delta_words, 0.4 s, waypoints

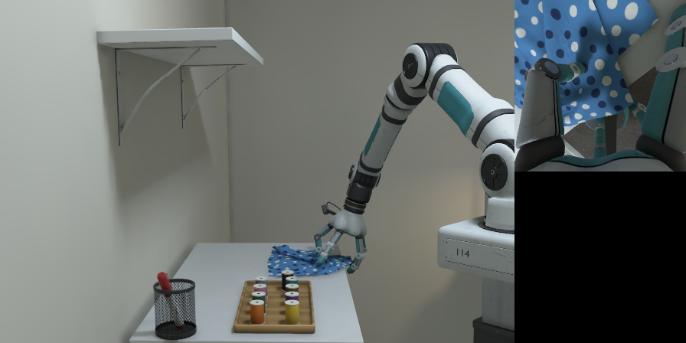R 215 458 1698, -29 95 5, 93 30 -24, 87, tips 0 -50 146, 113 -36 129, 31 42 147, -31 42 146, -112 -37 130. Camera 1410, 0 12 99, 100 2 0

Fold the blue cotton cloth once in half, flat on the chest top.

R right 4 up 3 away 2 tipright 1 close 13t500507500i500499501m495494500r505494500l500500500
